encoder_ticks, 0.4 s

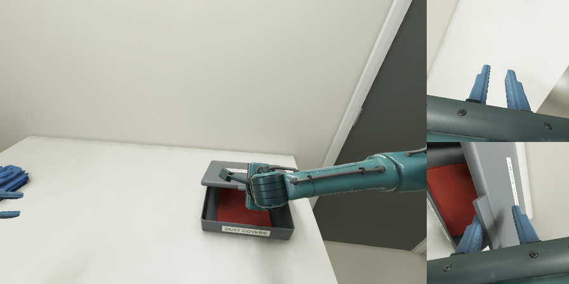R joints 81 50 -103 126 27 -82 15, 483 -205 1023, 70 -16 -70, 66 -24 71, 42. L joints -3 72 19 125 90 -72 -67, 419 316 1144, 51 -42 -75, -83 0 -56, 24. Torso joints 503. Base. Head -11 34. Camera 116 -18 1449, 81 -16 -57, -20 -98 0
2969,2617,873,3479,2356,1117,2214,42,2011,2863,2266,3473,3067,1225,1286,24,503,0,0,2048,1917,2440

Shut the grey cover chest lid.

2914,2581,841,3485,2258,1058,2279,42,2010,2862,2267,3473,3067,1224,1286,24,503,0,0,2048,1916,2442
